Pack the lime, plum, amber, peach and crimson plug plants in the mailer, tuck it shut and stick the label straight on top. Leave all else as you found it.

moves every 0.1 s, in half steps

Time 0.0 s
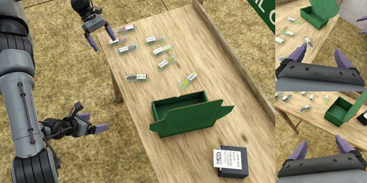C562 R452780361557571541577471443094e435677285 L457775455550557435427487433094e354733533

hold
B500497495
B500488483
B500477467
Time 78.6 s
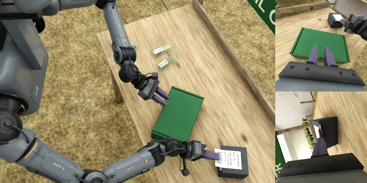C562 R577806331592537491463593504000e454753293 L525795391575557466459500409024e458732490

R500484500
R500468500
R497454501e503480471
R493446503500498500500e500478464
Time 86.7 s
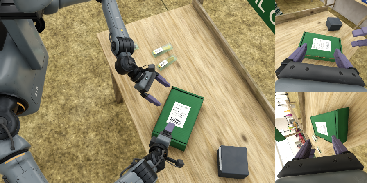C562 R525786352534557575476582448070e444723256 L522783393575557465458500409092e457727495

hold
hold
hold
hold
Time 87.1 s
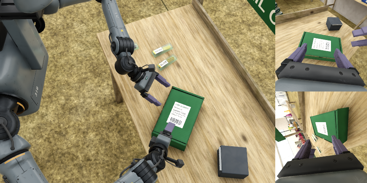C562 R525786352534557575476582448070e444723256 L522783393575557465458500409092e457727495

hold
hold
hold
hold
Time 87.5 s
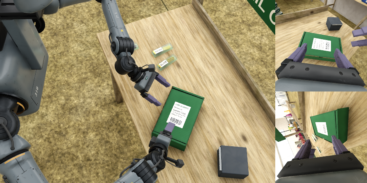C562 R525786352534557575476582448070e444723256 L522783393575557465458500409092e457727495

done
